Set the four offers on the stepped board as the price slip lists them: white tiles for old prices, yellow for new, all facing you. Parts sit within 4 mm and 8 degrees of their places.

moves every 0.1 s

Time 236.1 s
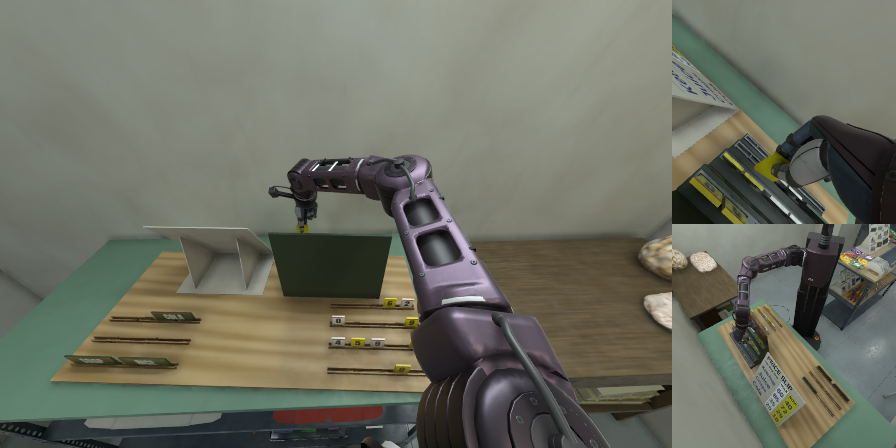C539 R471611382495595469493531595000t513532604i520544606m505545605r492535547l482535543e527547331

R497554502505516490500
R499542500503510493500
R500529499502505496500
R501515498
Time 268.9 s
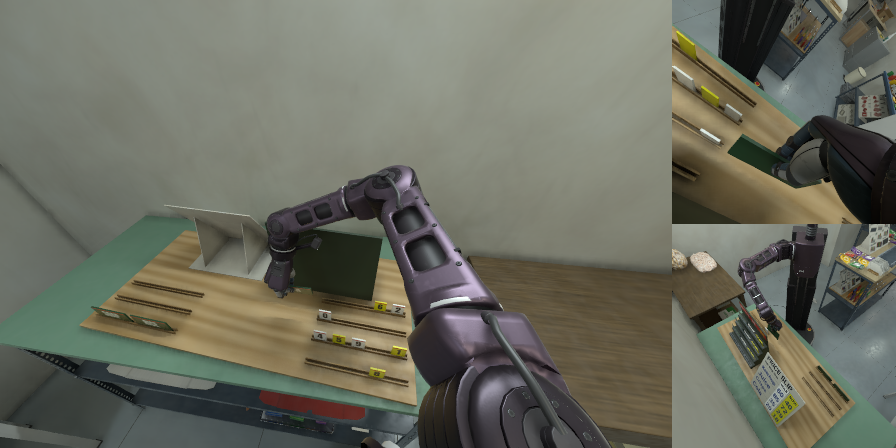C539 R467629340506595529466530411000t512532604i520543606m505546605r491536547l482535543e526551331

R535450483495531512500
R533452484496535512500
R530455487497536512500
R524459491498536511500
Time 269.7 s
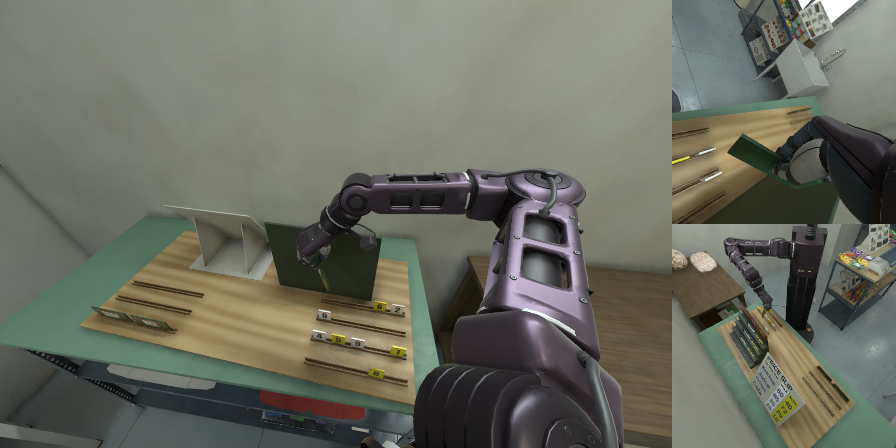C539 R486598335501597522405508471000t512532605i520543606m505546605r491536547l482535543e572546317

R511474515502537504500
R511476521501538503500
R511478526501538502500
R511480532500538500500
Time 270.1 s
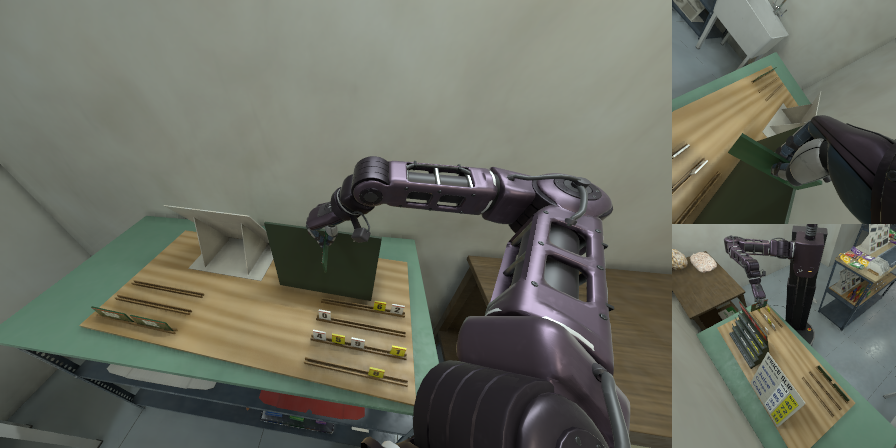C539 R492587343508597521404502527000t512532605i520543606m505546605r491536547l482535543e576547314

R511483536500538499500e491485505
R512486542499538499500
R514489546498538499500
R516494548496537498500e479483510
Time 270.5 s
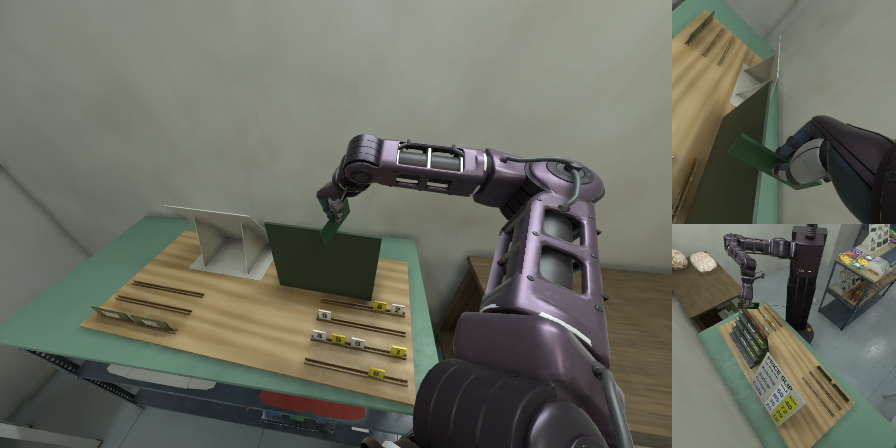C539 R498581359518598513430504571000t512532605i520543606m505546605r491536547l482535543e570541317

R516497550496537498500
R517502551495537499500
R518509551494537500500
R519520550493537501500
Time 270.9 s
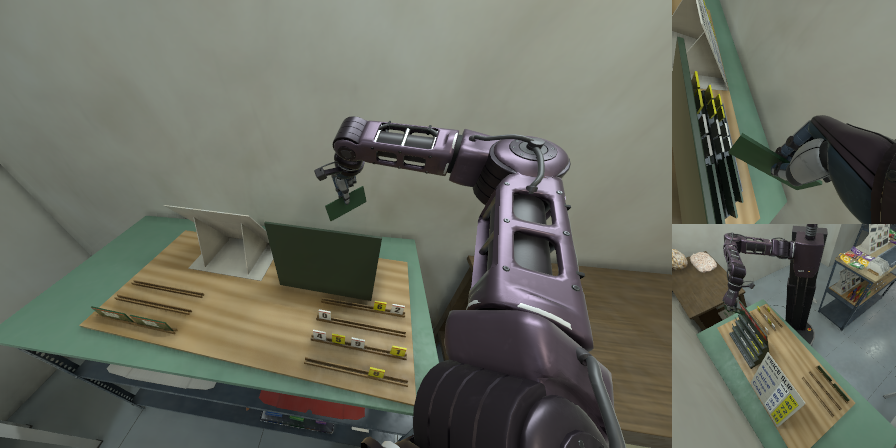C539 R504581376521598497466510594000t512532605i520543606m505546605r491536547l482535543e560536321

R520531546493537503500
R519546537493534504500t502512496m500496498
R517557525494529505500
R515566513495524505500
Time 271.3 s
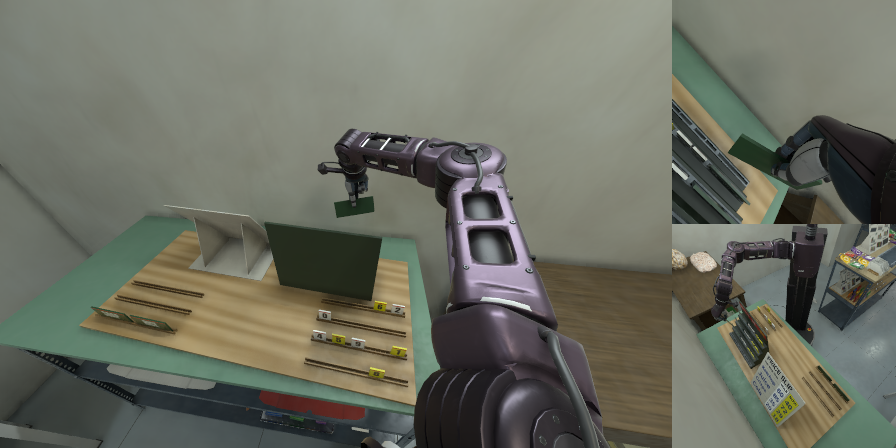C539 R511595392511597479512520597000t512532605i520543606m505546605r491536547l482535543e548542327

R512569503495519506500
R510570496496515506500e493532505
R507568492497511505500e494529503
R505562491498508504500
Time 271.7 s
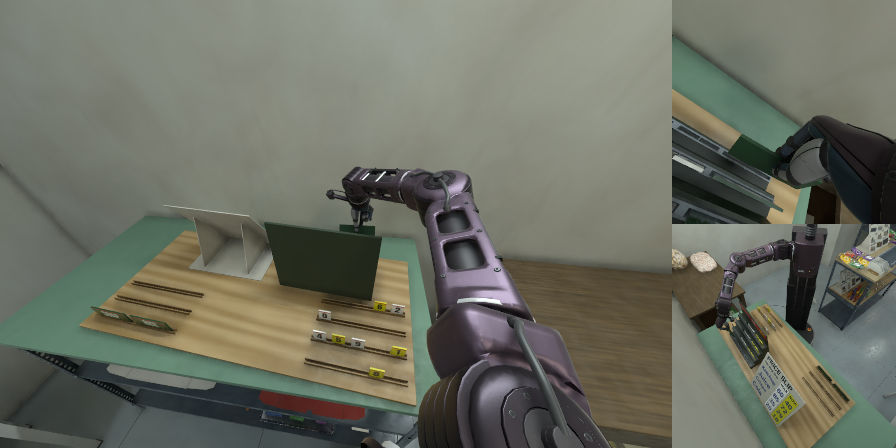C539 R516625393496596471535529589000t512532605i520543606m505546605r491536547l482535543e544554329

R504554491499506503500
R503542492
R501529494500501501500
R500514497
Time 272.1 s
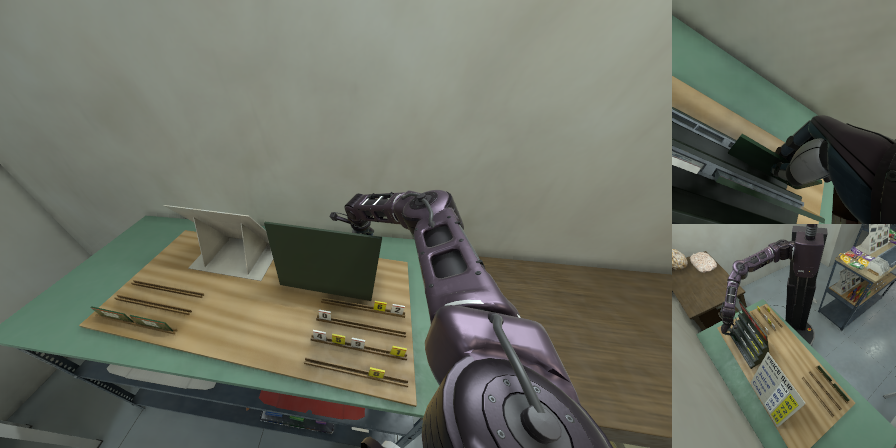C539 R517643391492595470539531587000t512532605i520543606m505546605r491536547l482535543e542564330

hold
hold
hold
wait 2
R501500501501500501500
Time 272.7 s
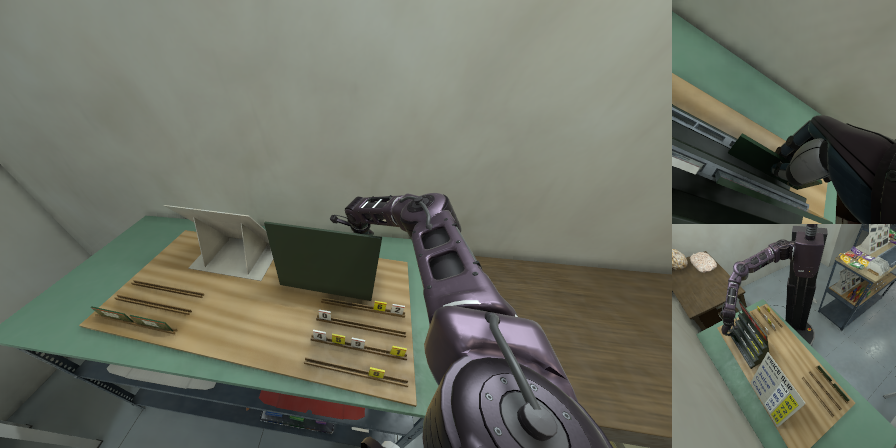C539 R517644391492595470539531587000t512532605i520543606m505546605r491536547l482535543e541565330

R501501503501499502500
R502501504501498503500
R501501504501498503500i499497498
R501501504502498502500
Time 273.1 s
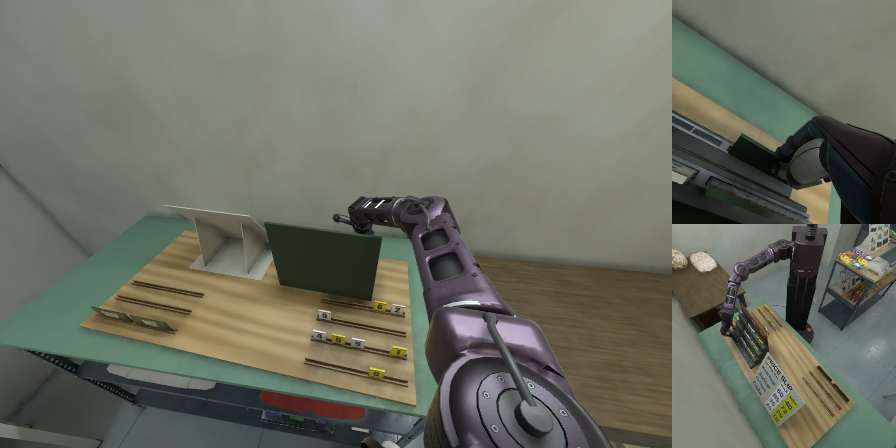C539 R517645393489595470536532588000t512532605i520543606m505546605r491536547l482535543e541566329

R501501504502498502500
R501501502501498502500
R500503501
R500504499
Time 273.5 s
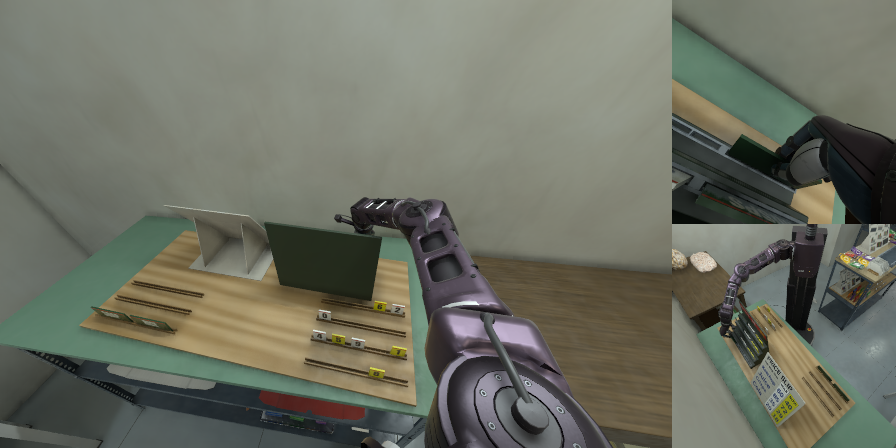C539 R518646395487595471533531589000t512532605i520543606m505546605r491536547l482535543e541568329

R500504498
R499504498
R499503498
R499503497
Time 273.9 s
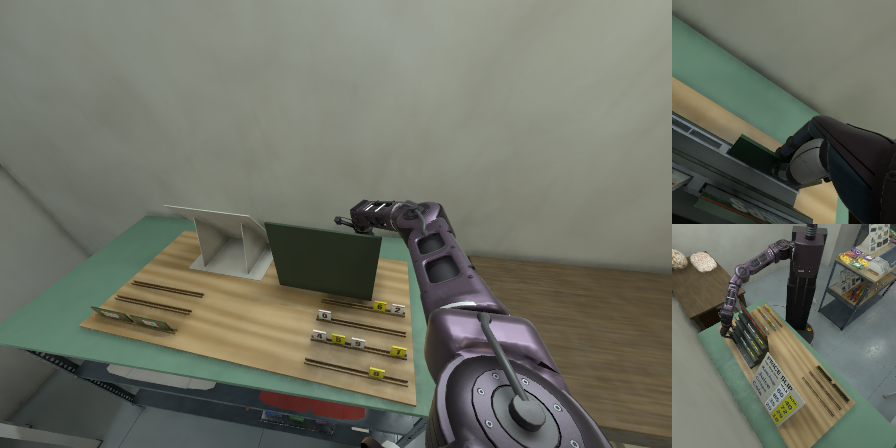C539 R518648394487595471533531589000t512532605i520543606m505546605r491536547l482535543e540569329

R499502495
R499502494
R499502493
R499503493i499497498m500497499
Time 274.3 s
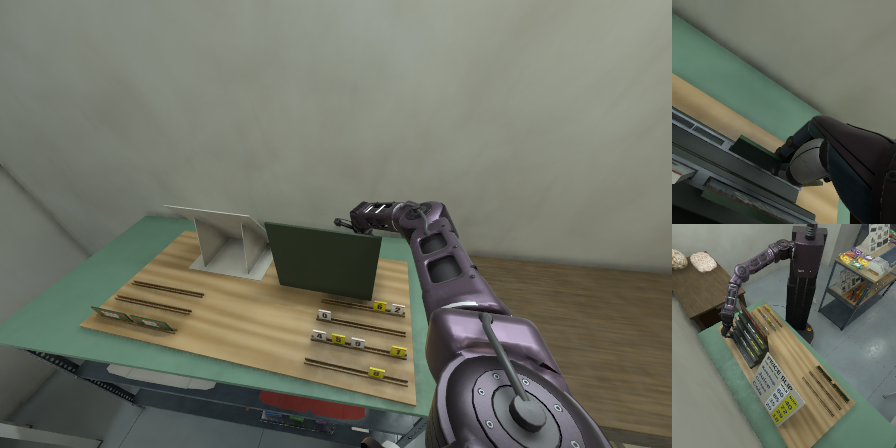C539 R517648393487595472533531589000t512532605i520543606m505546604r491536547l482535543e541569329

R499504493
R500500500
hold
hold
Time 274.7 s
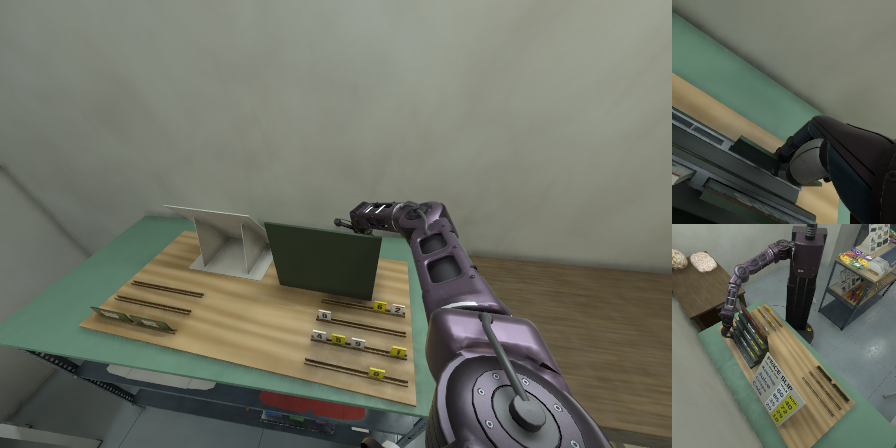C539 R517649393487595471533531589000t512532605i520543606m505546605r491536547l482535543e541569329

hold
hold
hold
hold
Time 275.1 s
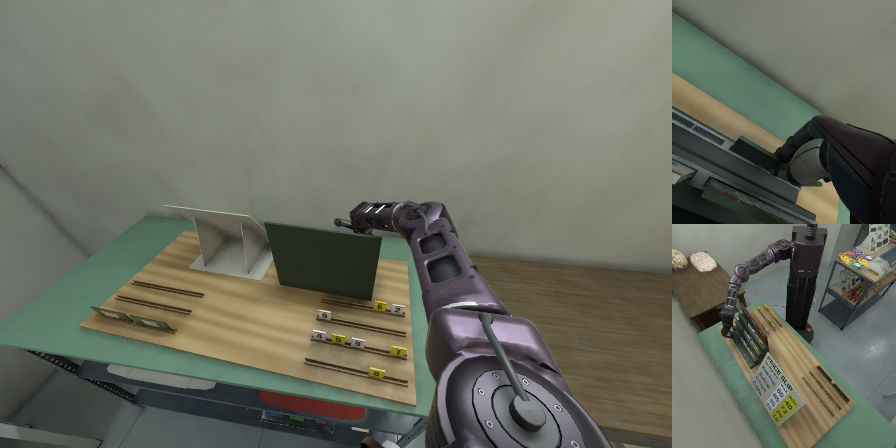C539 R517649393487595471533531589000t512532605i520543606m505546605r491536547l482535543e541569329

R500499496
R499499495
R499500495
R499501496
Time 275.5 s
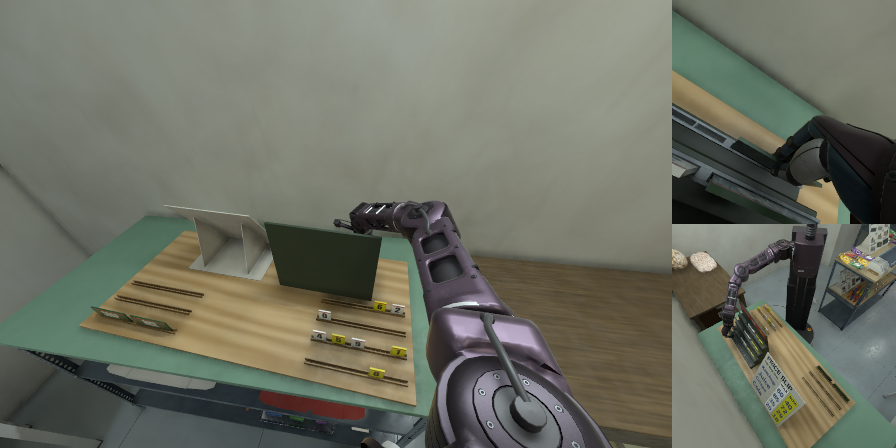C539 R517649392487595472533531589000t512532605i520543606m505546605r491536547l482535543e542568329

R500502496
R500502497
hold
hold
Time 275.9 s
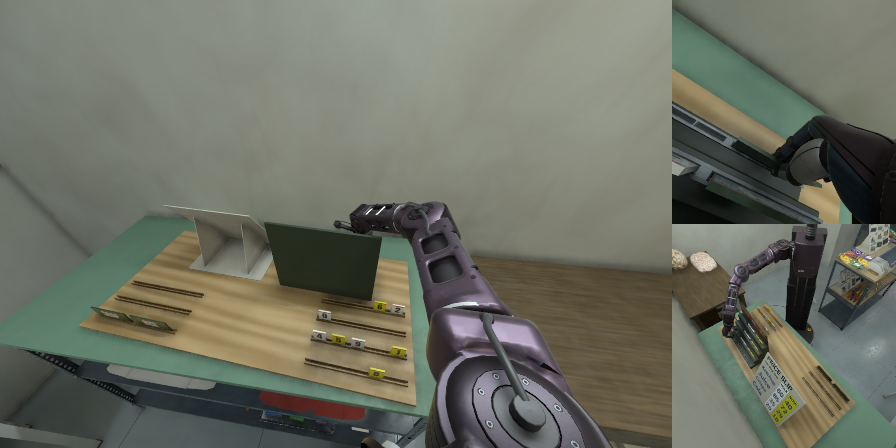C539 R517650392487595472533531589000t512532605i520543606m505546605r491536547l482535543e542569329

hold
Rt501507498i499498499m500498499
Rt500501500i500500501m500499500
Rt500498500i500502501m500502500
Rt500496500i500505501m500504500
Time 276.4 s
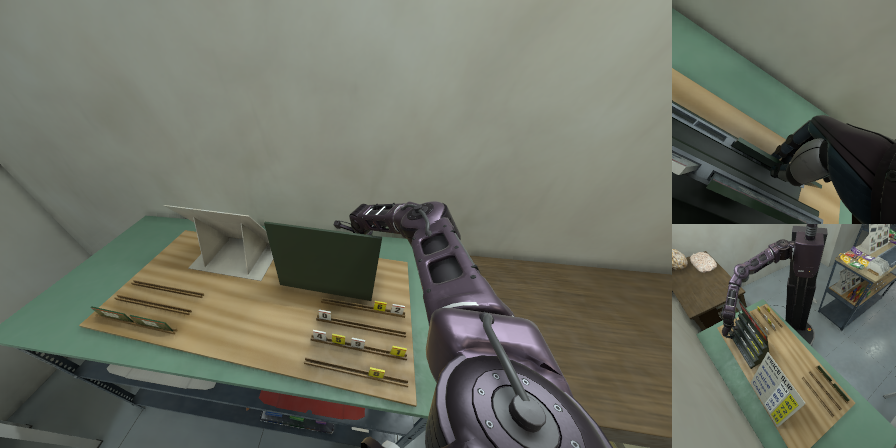C539 R517650392487595472533531589003t512530605i520545606m505547605r491536547l482535543e542569329

Rt500492499i499510500m500509500r500500501l500500501
Rt501494499i499511500m500507500r500499503l500499503
Rt501498499i500507499m500503500
Rt501500500i500501499r500499505l501499504
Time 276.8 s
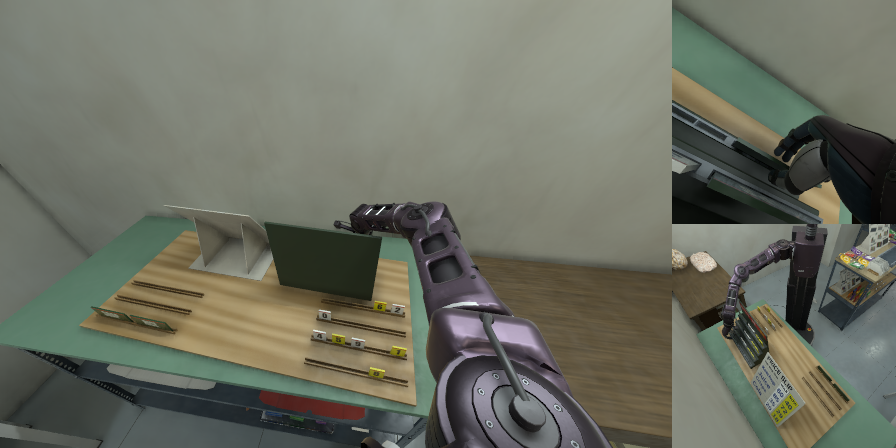C539 R517650392487595471533531589018t512524604i520555606m505555605r491535549l481534545e542569329

R500495499l500500503
R500486499r500500503
R501473500500498499500t500501500r500500502l500500501
R504460501499494499500r500500502l501500501
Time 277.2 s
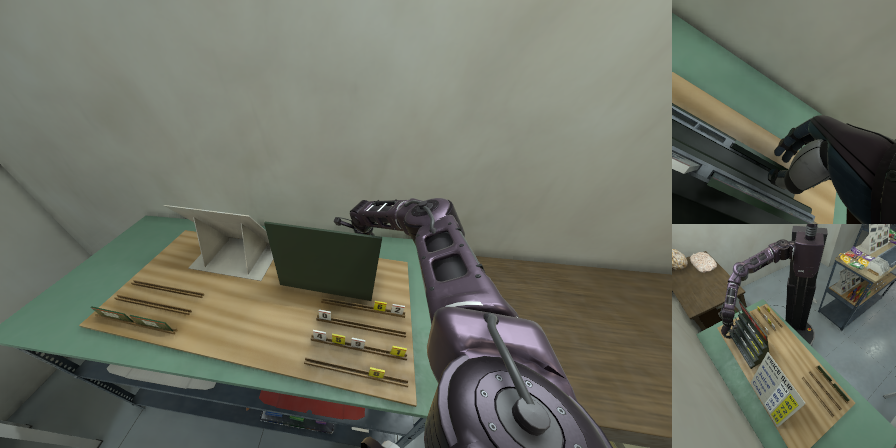C539 R517645392488595471532531589017t513525604i520554605m505554605r491534554l481534548e544566329

R510451501497486498500
R517447501496476496500
R522450499495469495500l500500501
R523457495495465496500
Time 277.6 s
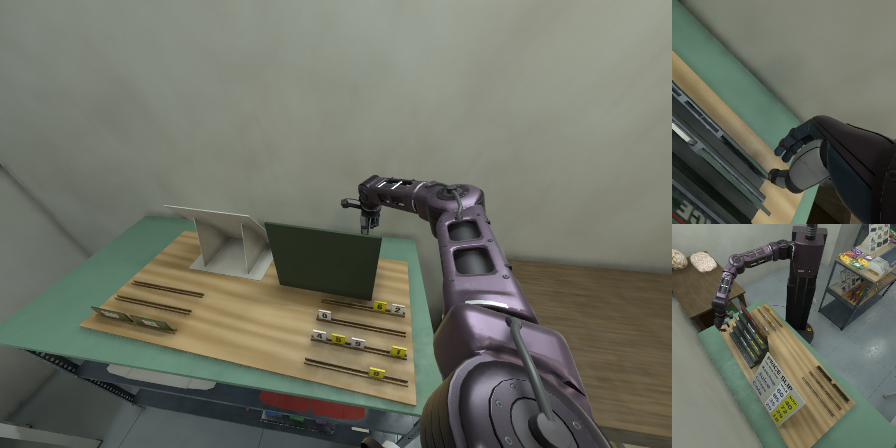C539 R524626393501594466508534594016t513525604i520554605m505554605r491534555l482533549e551558328

R523467488496463497500r500499501l500499501e523486491
R521476481497463499500
R520484474497463500500
R519491468497463502500
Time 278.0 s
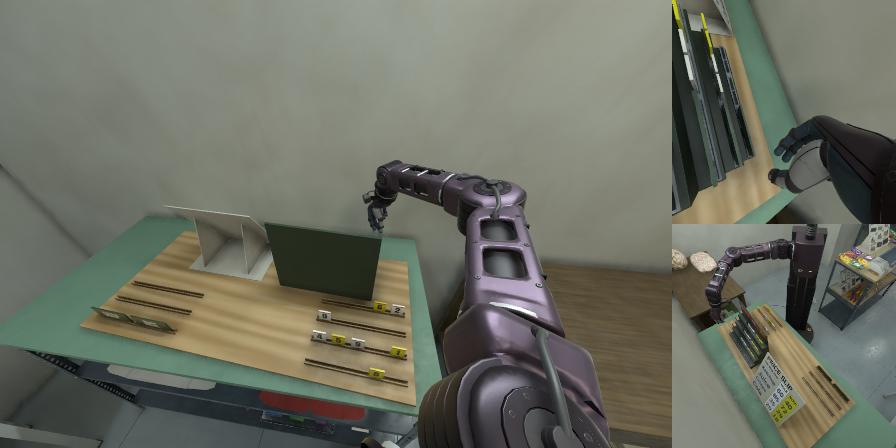C539 R533616387521592467464538585016t513525604i520554605m505554605r491533556l482533550e562554323

R518498464497463503500
R515503462497464504500
R513508460496464505500t500499500i500501500m500501500
R512512460496464505500
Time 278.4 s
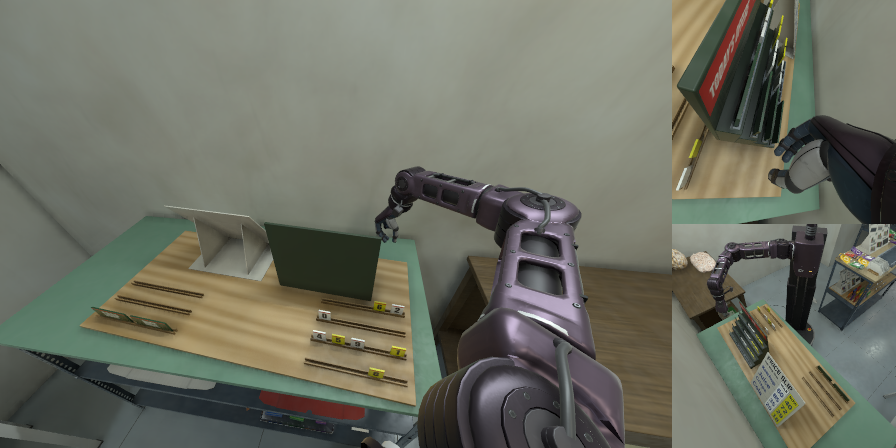C539 R539617373530592477426538556016t513525604i520554605m505554605r491533556l482533550e575556314

R511516460496463504500
R509518463497463504500
R507520465497464504500
R505521469498464504500
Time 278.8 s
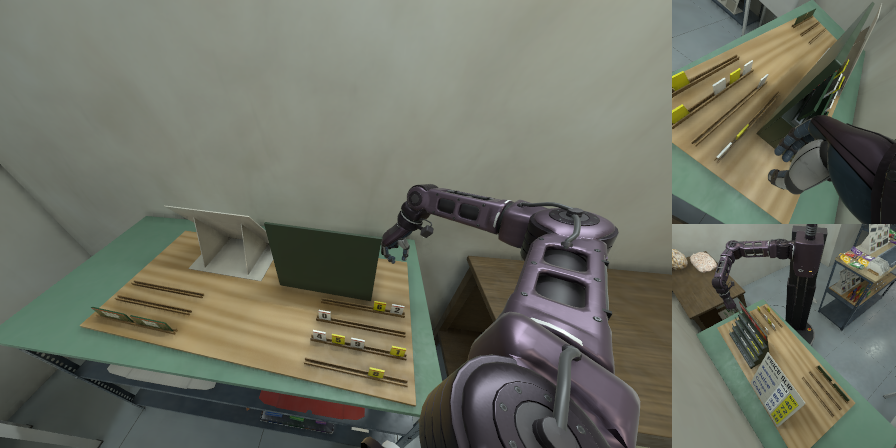C539 R544624359534594490407535512018t513524604i520555605m505555605r491533556l482533550e582558308

R504521472498464504500
R503520475499463504500
R502520478499464504500
R501519481499464504500
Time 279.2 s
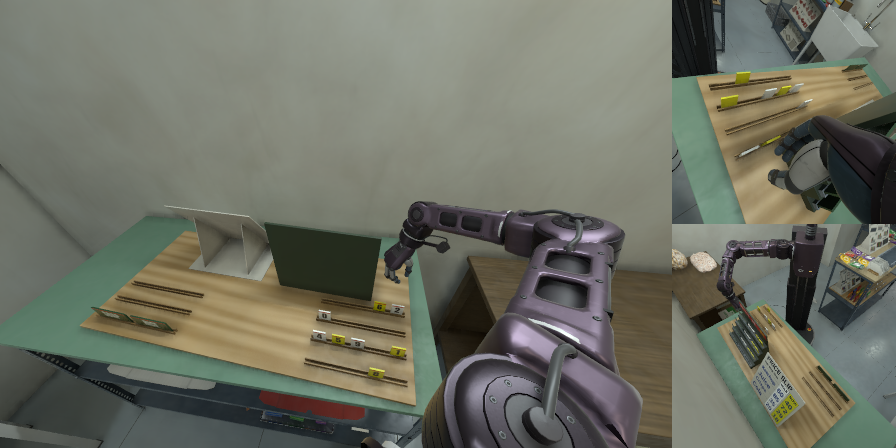C539 R545632350530595505411530465018t513524604i520555605m505555605r491533556l482533550e584559307

R501519483499463504500
R500518485500463504500
R500518488500464504500
R500518489500464503500
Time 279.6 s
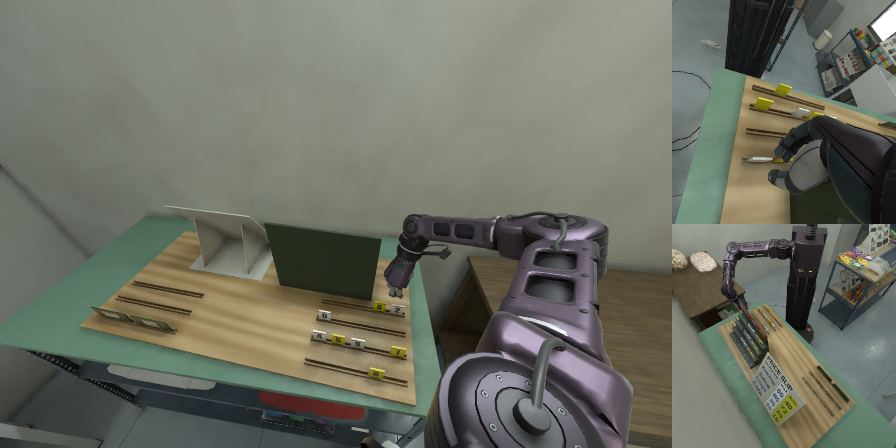C539 R545639344519597517437525427018t513524604i520555605m505555605r491533556l482533550e582560308

R500518490499465503500
R499517492499468503500e490502510
R499517494499475503500e490501510
R499516496500482502500
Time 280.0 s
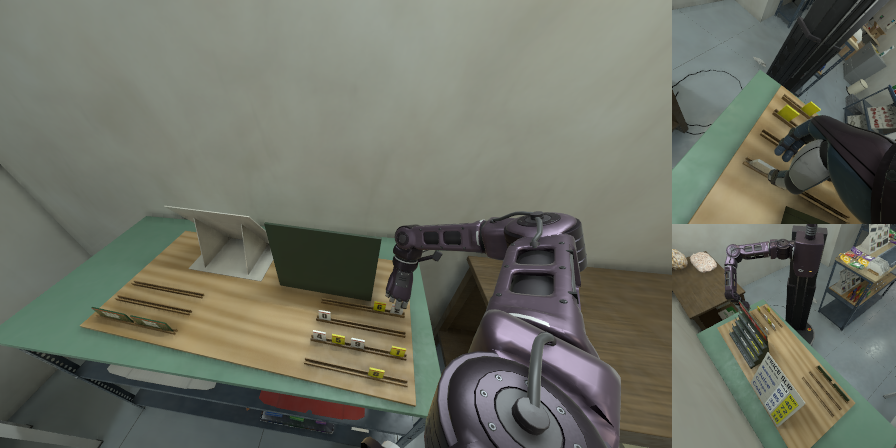C539 R545647342507597521472522407018t513524604i520555605m505555605r491533556l482533550e578561312

R499513497500489501500
hold
R499502499
hold
hold
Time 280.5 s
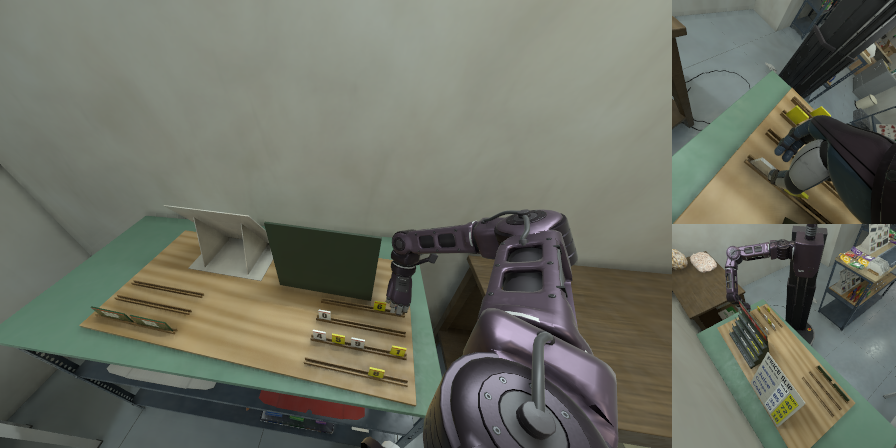C539 R545650341504598522481522404018t513524604i520555605m505555605r491533556l482533550e576562313

R500507500
R500515501
R499519500
R499517500
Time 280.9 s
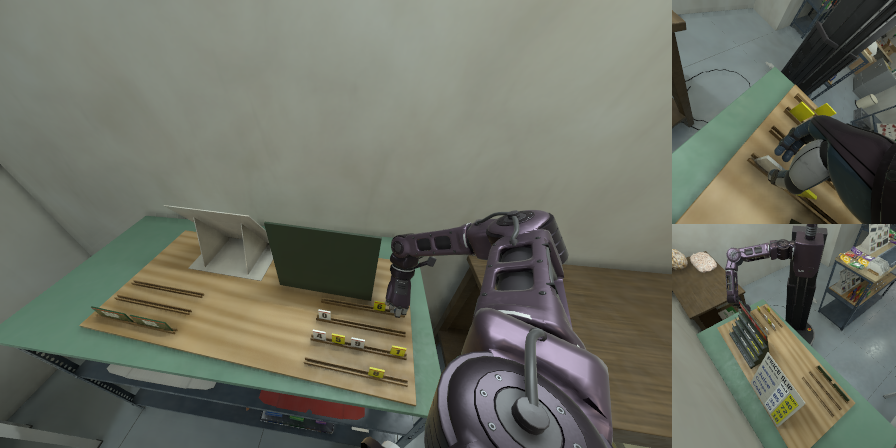C539 R545654342504598522481522404018t513524604i520555605m505555605r491533556l482533550e574563315

R499510499
hold
hold
Rt500505500i500495500m500496500
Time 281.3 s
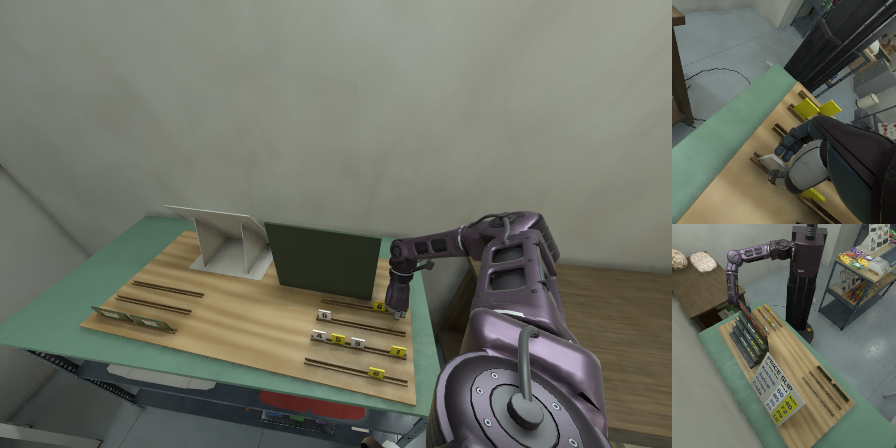C539 R545657341504598522481522404018t513524604i520555606m505555605r491533556l482533550e573564316

hold
Ri500494500m500495500
Rt500504500i500494500m500495500
Rt500504500i500494500m500495500
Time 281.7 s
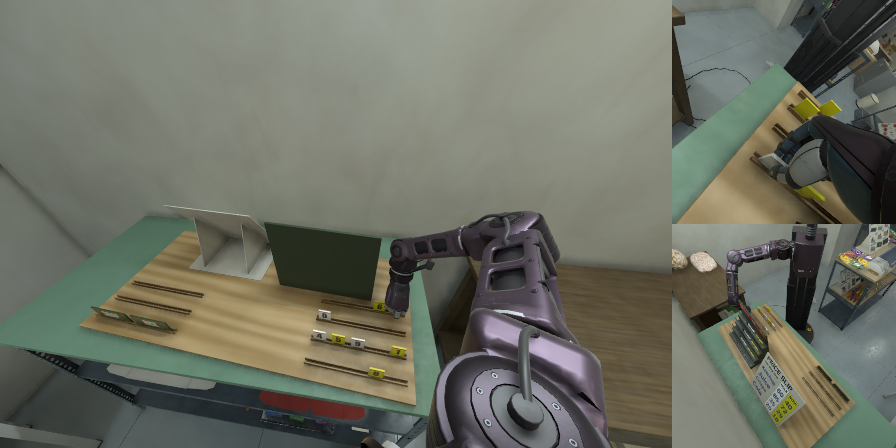C539 R545657341504598522481522404005t513530604i520547606m505548605r491533556l482533550e573564316

Rt500504500i500494499m500495500
Rm500495500
Rt500502499i500498499m500500499
Rt501507498i499496499m500499499r500500499l501500499
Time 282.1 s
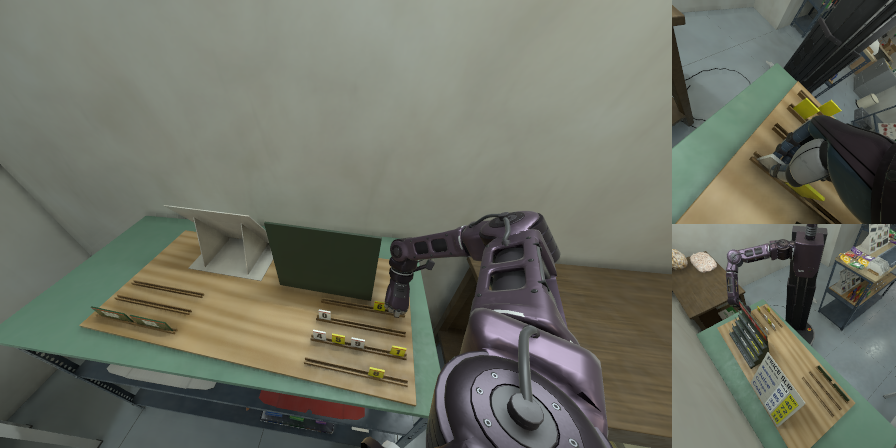C539 R545657341504598522481522404002t513530605i520544606m505545605r491533556l482533550e573564316

Rt501512496i499495498m500497498r500500497l501500498
Ri498494498
R499493499i498493498m500496498r500500497l501500498
R499484499501500499500l501500498
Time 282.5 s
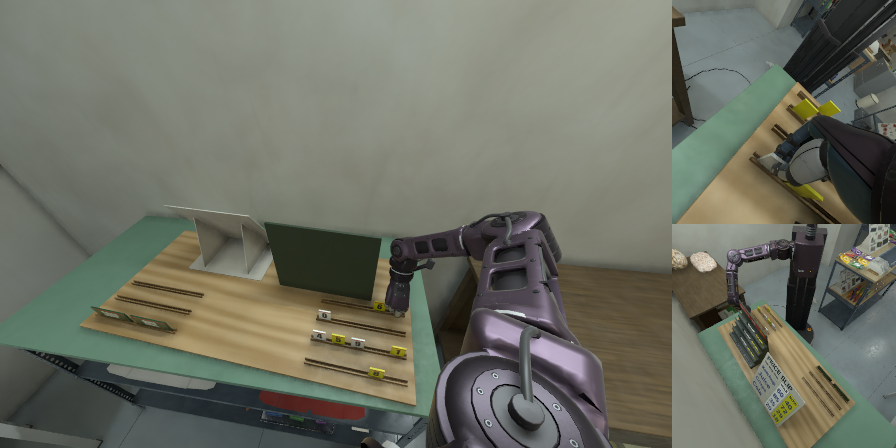C539 R545655341504598522481522404000t513532604i520545606m506545605r491533553l483533548e573564316

R499473497502500499500r500500498
R499465493505500499500r500500498l500500498
R498465487510500498500
R496469483515500497500r500500498l500500498
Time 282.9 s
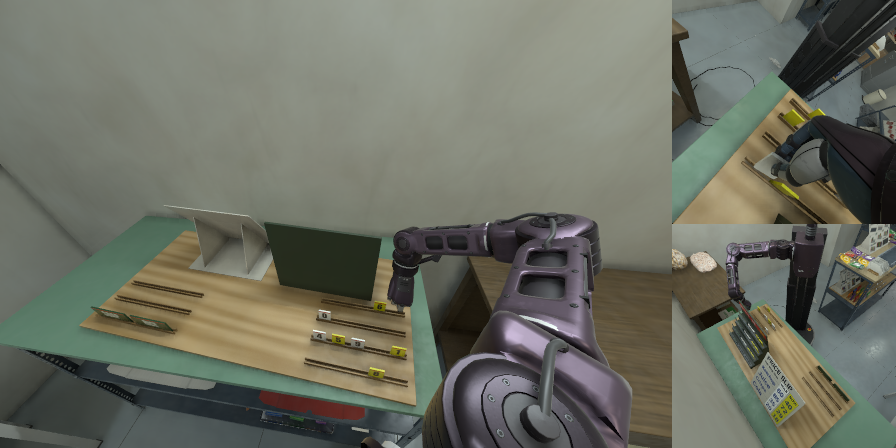C539 R544643339506595531481532407000t512532604i520544606m506545605r492533551l482533546e581560309

R496479484515500496500
R496488487512500497500
R497496493507500499500r500501498l500501499
hold
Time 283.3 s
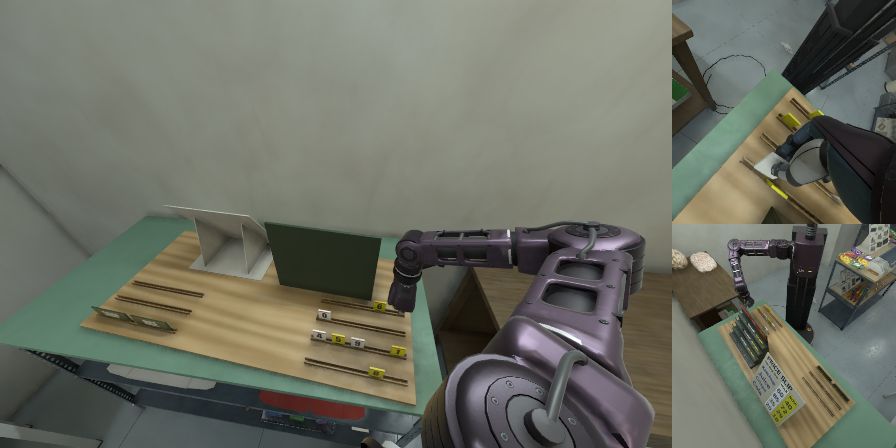C539 R543638335509589545483545413000t512532604i520544606m506545605r492534549l482533544e588559302

hold
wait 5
R499500500
Rt503510496r500501499l500501499
hold
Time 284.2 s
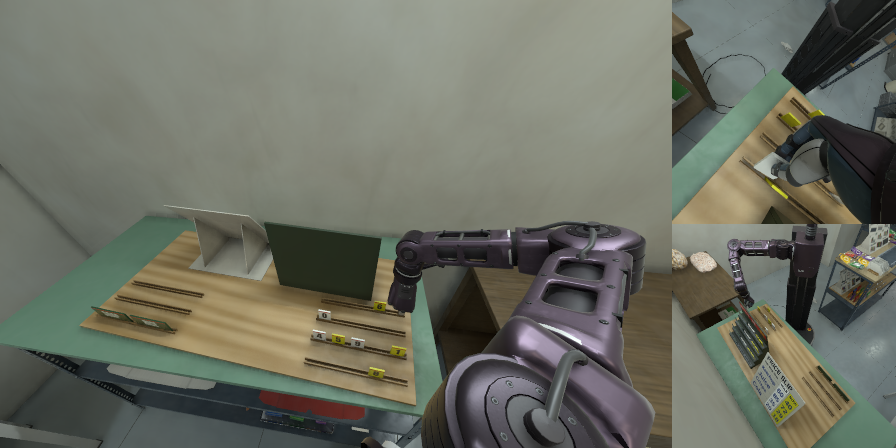C539 R543639335509589544482545413000t513532604i520544606m506545605r492534548l482534543e588559302

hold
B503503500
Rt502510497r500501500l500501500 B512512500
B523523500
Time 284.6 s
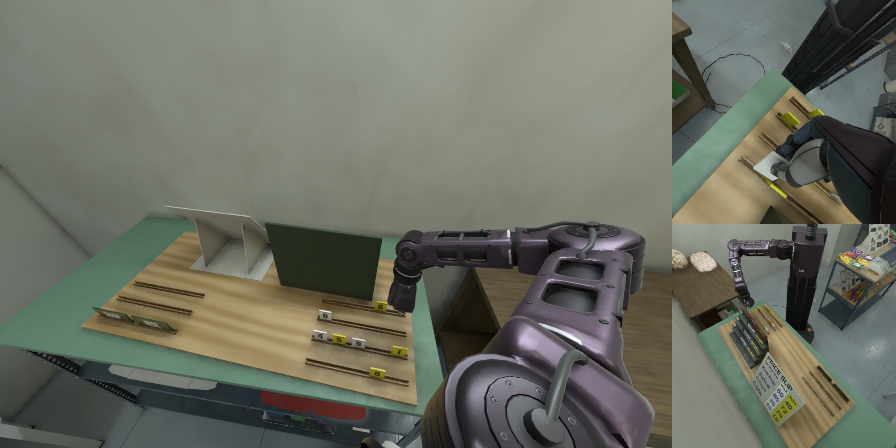C539 R542639335508589544482545413000t513532604i520544606m506545605r492535547l482535543e585559302

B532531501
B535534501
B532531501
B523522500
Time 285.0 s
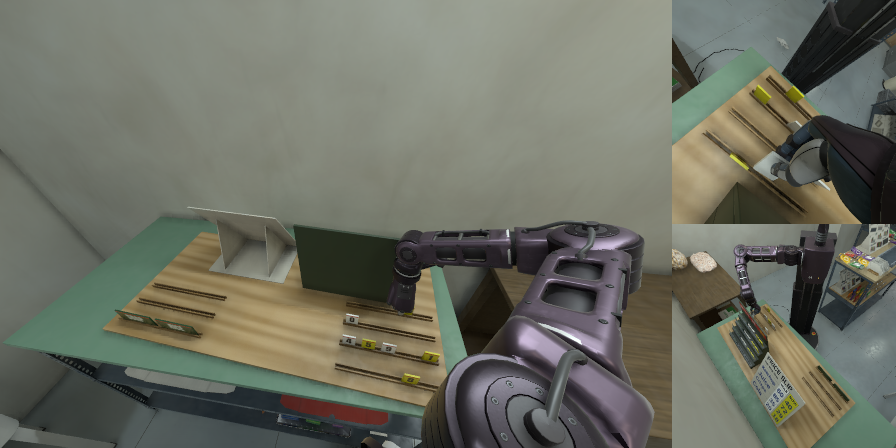C539 R544638335509589544483545412000t513532604i520544606m506545605r492536547l481535543e589559302

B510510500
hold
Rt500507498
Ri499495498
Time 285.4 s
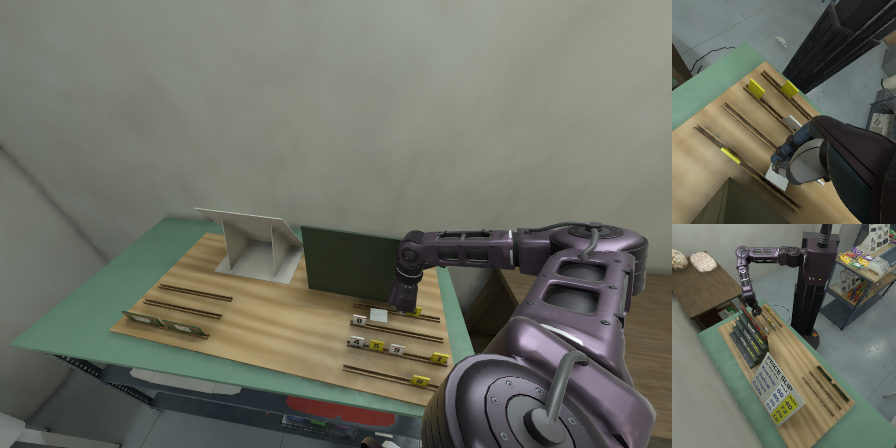C539 R544639335509589544482545413000t514536603i520542606m505543604r492536547l481535543e588559302

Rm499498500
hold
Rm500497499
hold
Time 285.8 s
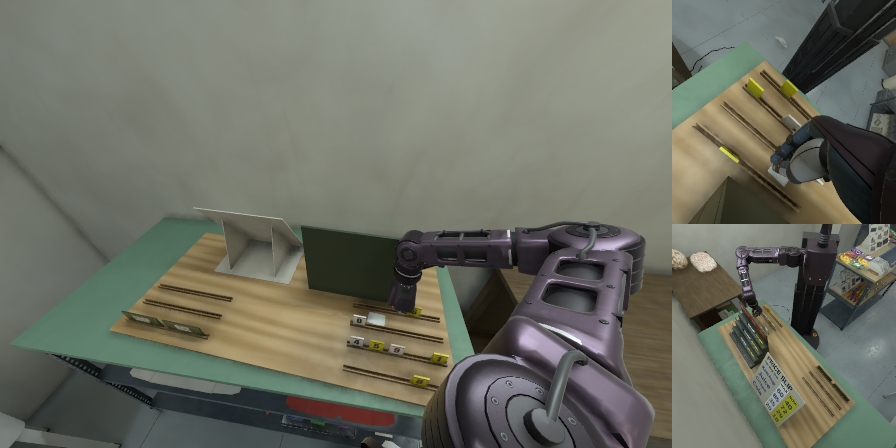C539 R544639335509589544483545412000t513536604i520542605m505543604r492536547l481535543e588559302

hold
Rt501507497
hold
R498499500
